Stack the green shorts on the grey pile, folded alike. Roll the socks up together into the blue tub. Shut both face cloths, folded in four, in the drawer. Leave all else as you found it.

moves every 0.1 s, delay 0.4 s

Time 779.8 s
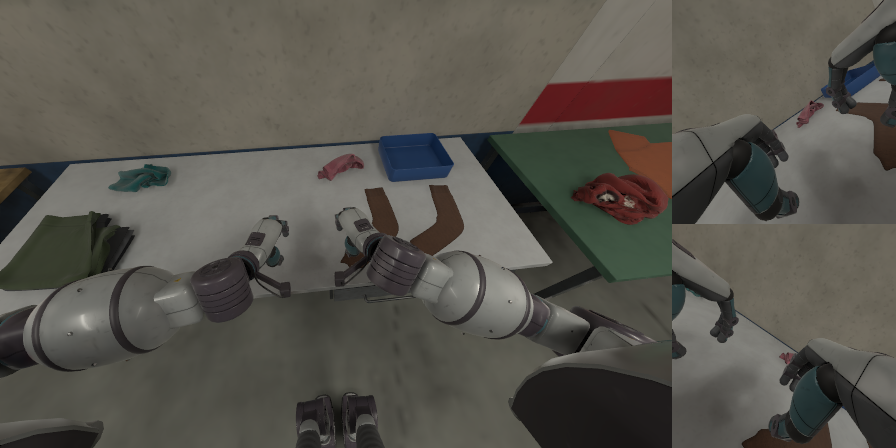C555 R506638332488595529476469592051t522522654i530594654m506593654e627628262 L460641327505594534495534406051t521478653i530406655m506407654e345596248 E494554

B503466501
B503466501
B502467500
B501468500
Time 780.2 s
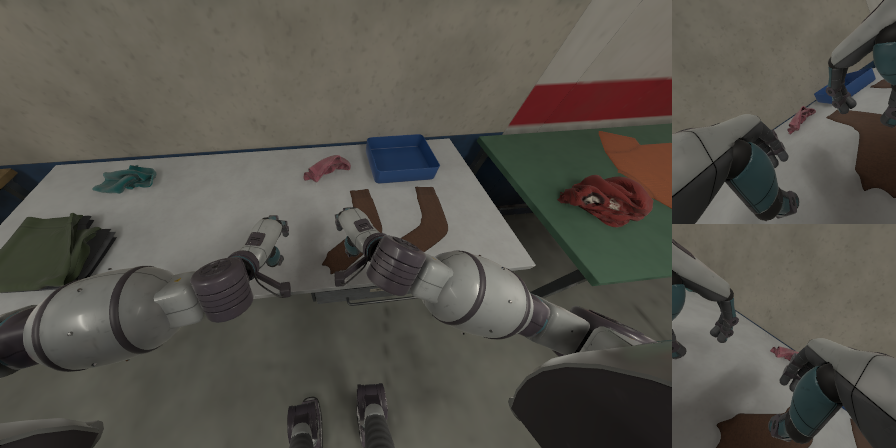C555 R506638332488595529476469592051t522522654i530594654m506593654e625628262 L460641327505594534495534406051t521478653i530406655m506407654e343596248 E494554

B502468501
B502469501
B502471501
B502472500
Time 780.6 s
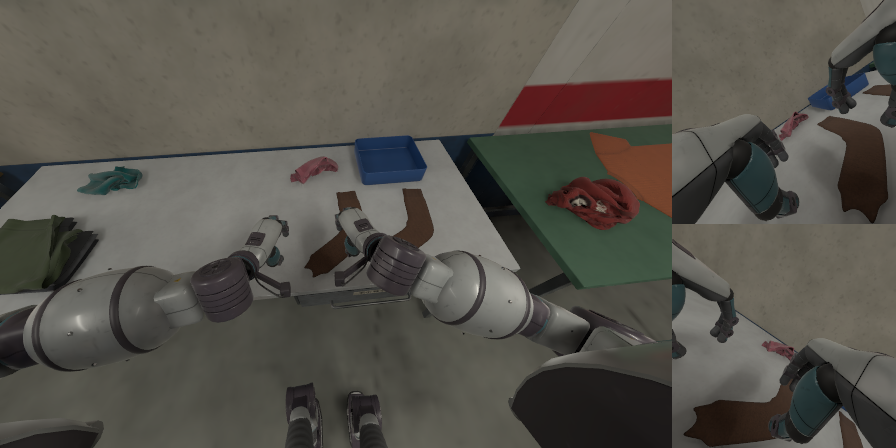C555 R506638332488595529476469592051t522522654i530594654m506593654e627628262 L460641327505594534495534406051t521478653i530406655m506407654e345596248 E494554

B502472500
B501473500
B501474501
B502476501
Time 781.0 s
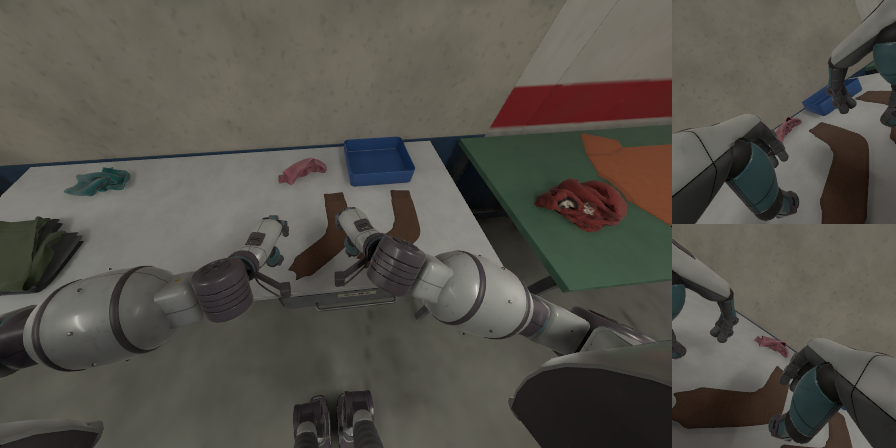C555 R506638332488595529476469592051t522522654i530594654m506593654e627628262 L460641327505594534495534406051t521478653i530406655m506407654e344596248 E494554

B502477501
B501478500
B501478500
B501479500
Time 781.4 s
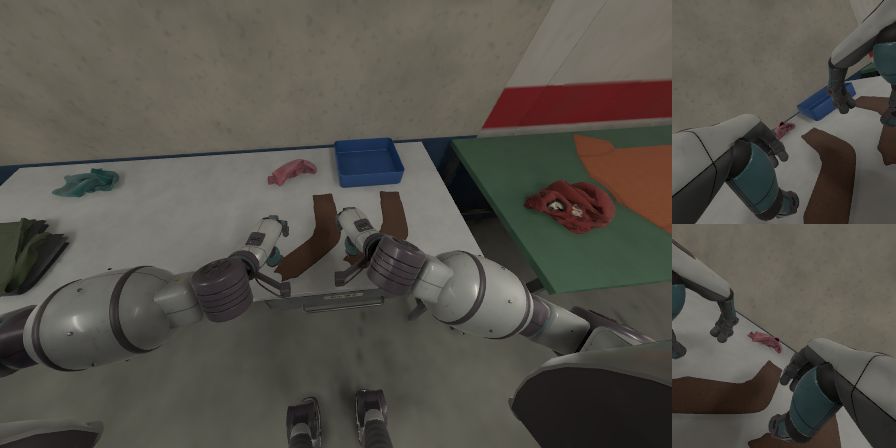C555 R506638332488595529476469592051t522522654i530594654m506593654e625628262 L460641327505594534495534406051t521478653i530406655m506407654e343596248 E494554

B501481500
B501483500
B501484501
B501484501
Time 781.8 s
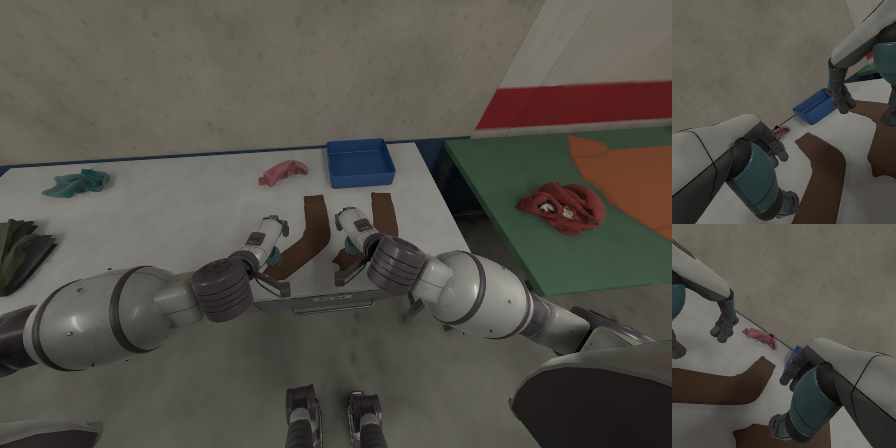C555 R506638332488595529476469592051t522522654i530594654m506593654e626628262 L460641327505594534495534406051t521478653i530406655m506407654e344596248 E494554

B501485500
B501487500
B501488500
B501490500
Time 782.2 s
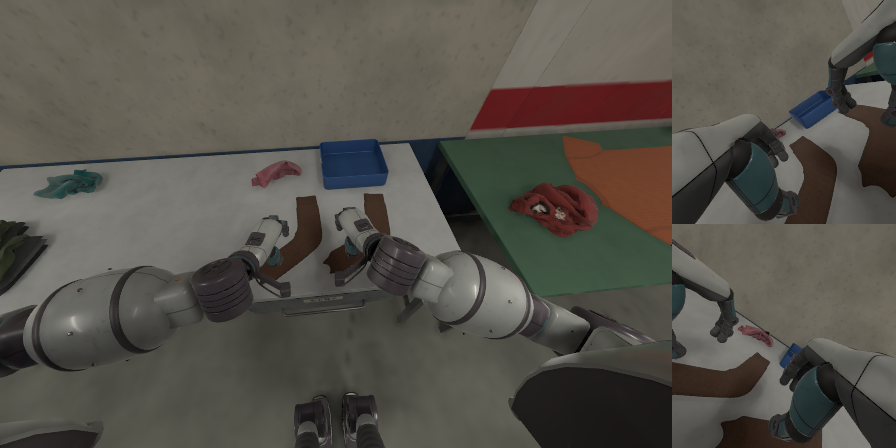C555 R506638332488595529476469592051t522522654i530594654m506593654e626628262 L460641327505594534495534406051t521478653i530406655m506407654e344596248 E494554

B501491500
B500492500
B500493500
B500494500
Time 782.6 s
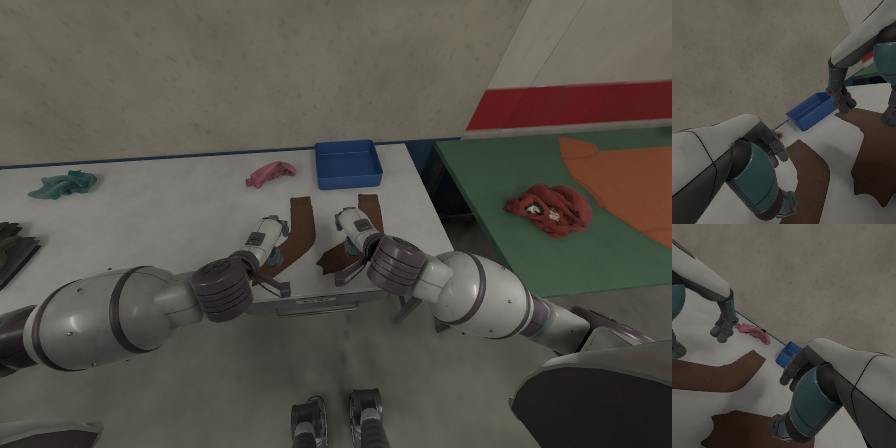C555 R506638332488595529476469592051t522522654i530594654m506593654e626628262 L460641327505594534495534406051t521478653i530406655m506407654e344596248 E494554

B500496500
B500497500
hold
hold
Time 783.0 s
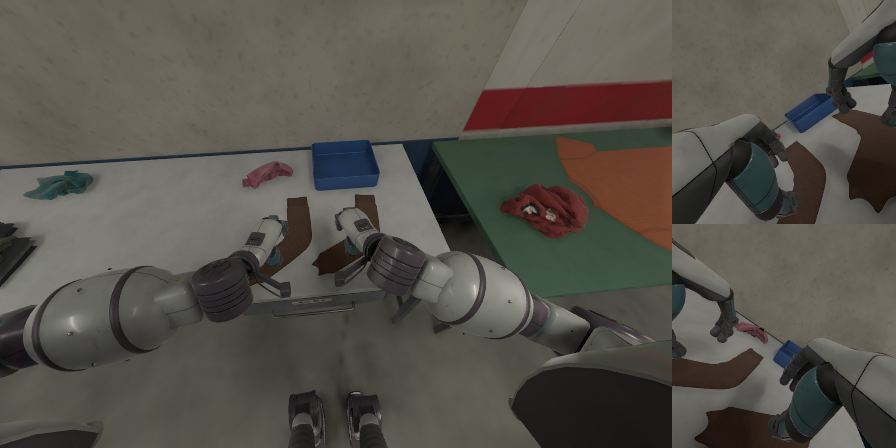C555 R506638332488595529476469592051t522522654i530594654m506593654e626628262 L460641327505594534495534406051t521478653i530406655m506407654e344596248 E494554

hold
R503500506500497499500t500505499i500497500m500498500 L502500500499502500500t500497500i500503500m500502500
R505500513499494499500t500507499i500496500m500496500 L503500501499504501500t500495500i500505500m500504500
R507500517498493499500i500496500m500496500 L505500502498505501500t500495500i500505500m500504500
R508501518498492499500i500496500m500496500 L506501501498506501500t500495500i500505500m500504500
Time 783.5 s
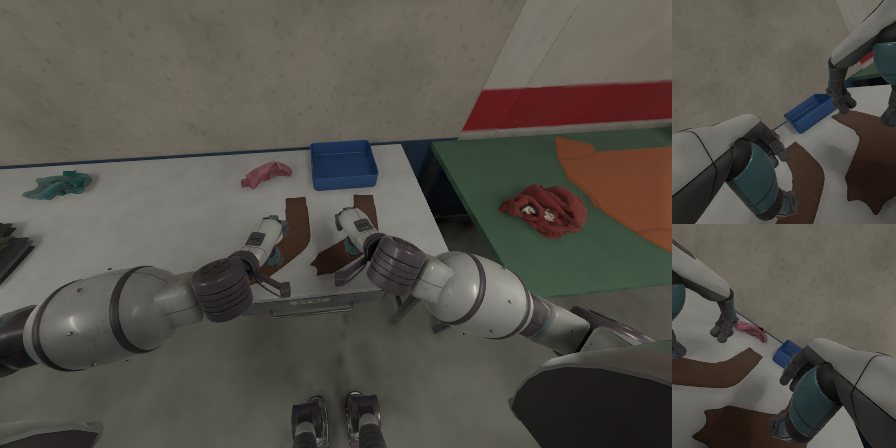C555 R506638332488595529476469592051t522522654i530594654m506593654e627628262 L460641327505594534495534406051t521478653i530406655m506407654e345596248 E494554

R508501520499491498500t500499500i500501500m500501500 L505500501498506501500t500498499i500502499m499500500
R508501520499490498500t500506499i500496499m500498500 L506501501498506501500t501489498i500508499m500503500
R509501522498489498500t500499500i500499500m500499500 L507502502497507501500t500499500i500501500
R510502525497488498500t500502500m500499500 L508503502497508502500t500495500i500503500m500502500
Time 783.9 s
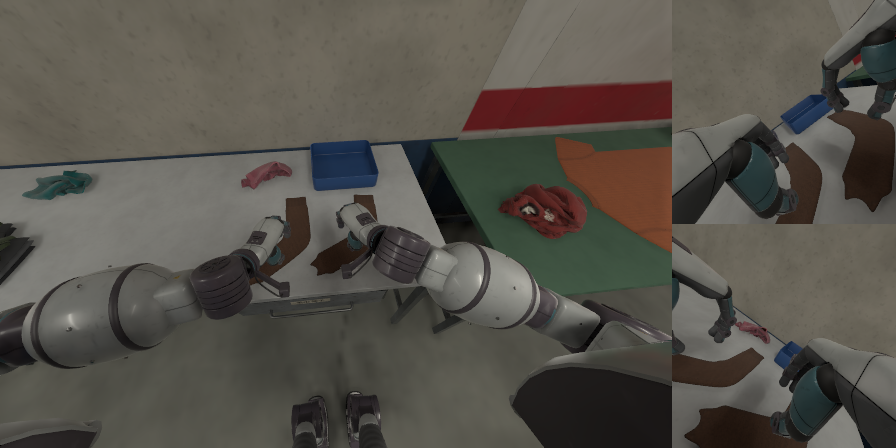C555 R508638336487595527469470590041t522528653i530590654m506590654e631623265 L461642327506595532490532406043t521474653i530411655m506410654e345595249 E494554

R511504527497487498500t501511498i500493499m500497499 L509503502496509502500t499504501i500497501
R511505529498486498500t500500501i500499501m500499501e512471516 L511504501496510501500
R511505530498485497500t500504500i500497500m500498500 L511505502496511501500
R511506531497484497500t499494502i500503501m500500501 L512506502496511502500i500499500
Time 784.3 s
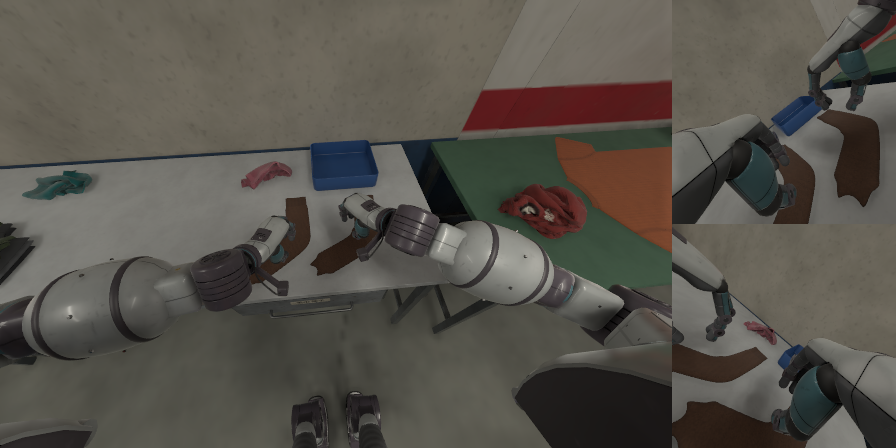C555 R512639345487596523455474585036t522531652i530587654m506588654e637614269 L464642328507596528481529406031t522466652i530417654m506413654e345593251 E494554

R511507532497483497500t499496500 L513506503496512502500e503493516
R511509533497482497500 L514508503495512502500e504493517
R510510533497482497500t500498500 L514509503495512502500e505494517
R509510532497483496500 L514509502495512502500
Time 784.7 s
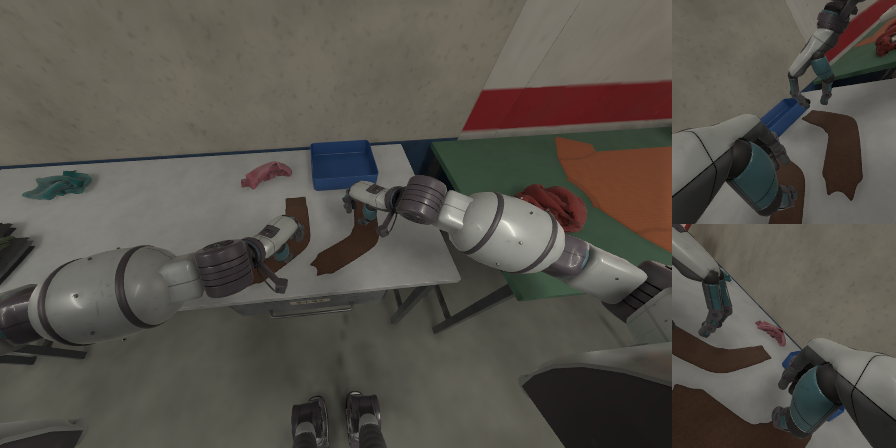C555 R516641356488598517437479575031t522534653i530585655m506586654e642602276 L469644328508597522466523409035t521470653i530414655m506414654e345591255 E494554

R508511529496484496500 L514510502496512502500
R507510528497484496500 L514510502496511502500
R506511526498484497500 L514511502496511502500
R505513523499485497500 L513511502497511502500
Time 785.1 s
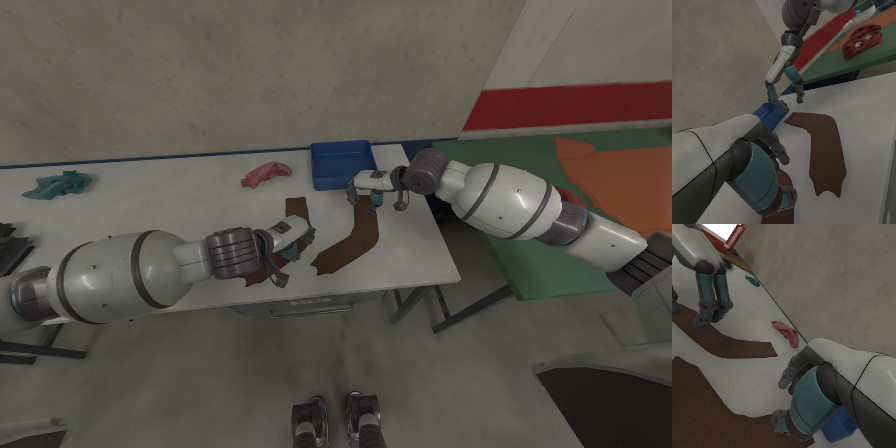C555 R521645370489599510419486557036t521530653i530586655m506586655e641593285 L475647329507599514450516415036t521470653i530414655m506414654e347589262 E494554

R504515520499486498500 L512513502497510501500
R503516518499487498500 L512515501498510501500
R503518516500489498500 L511517501498509501500
R503518514500490498500 L510516501499508501500
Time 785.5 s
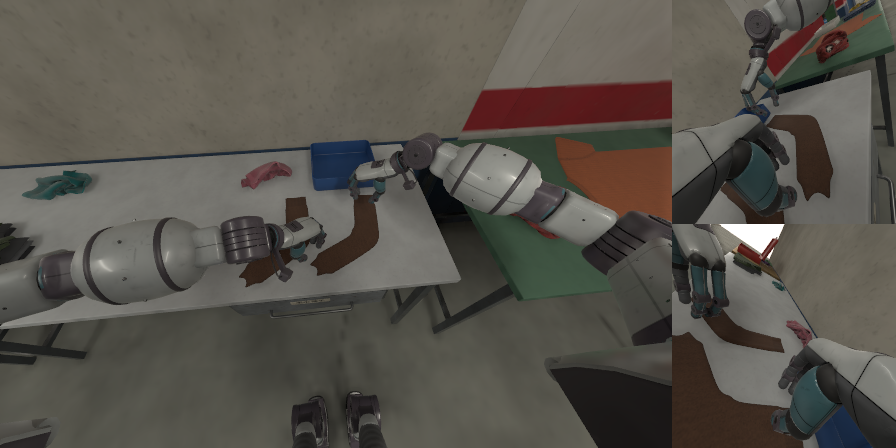C555 R524649382493600503407493536036t521530653i530586655m506586655e634592295 L481652329505600507436509424036t521470653i530414655m506414654e351588270 E494554

R503517513500491498500 L509515501499508501500e508499513
R502516511500491498500 L509514501499507501500e508498513
R501515510500492498500 L508513500499506501500
R501513509500494499500 L506511501499505501500
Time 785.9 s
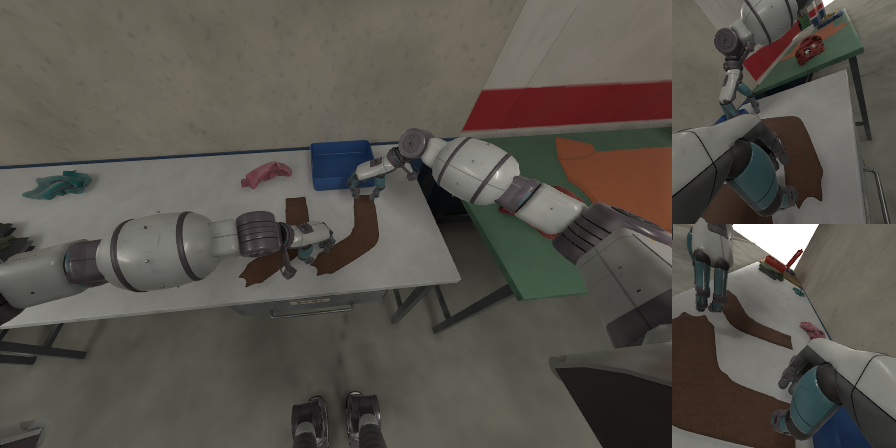C555 R526656389495600501402495517036t521530653i530586655m506586655e625595302 L486658329504600503425505434036t521470653i530414655m506414654e355589275 E494554

R501508505500497499500 L504507500
L502502500500501500500
hold
hold
